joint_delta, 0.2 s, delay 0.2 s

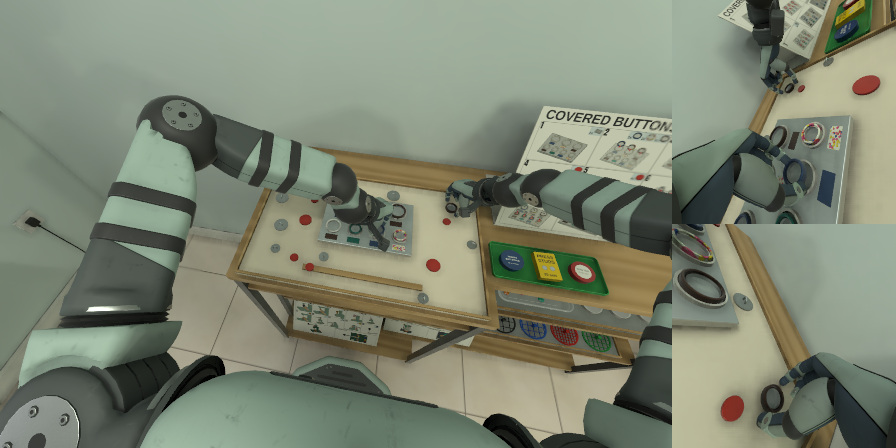R joints 105 38 44 81 20 -1 -64, 617 -231 26, 0 0 -100, 91 41 0, 27, tips 13 12 105, 12 67 106, 6 36 62, -8 34 55. L joints 106 12 58 103 36 21 -36, 495 -32 50, -1 -1 -100, -84 55 0, 15, tips 13 -20 104, 13 -59 105, 6 -37 53, -8 -35 47. Torso joints 752. Base. Head 10 57. Camera 124 11 622, 53 9 -84, 17 -98 0

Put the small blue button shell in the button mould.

R500500500500500500500501t500500500i500501500m500501499r500500499 L491499493500492509496485t501489497i501511497m500500500r500499499 B500500500
